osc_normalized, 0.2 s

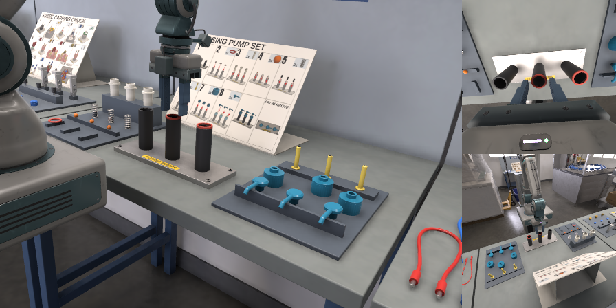R 413 -52 125, 0 0 -100, -2 -100 0, 43. Base. Camera -199 -610 339, 78 51 -36, 57 -82 8

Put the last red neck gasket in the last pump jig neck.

[-0.019, 0.139, 0.075, 0.000, 0.000, 0.000, 0.22, 0.000, 0.000, 0.000]
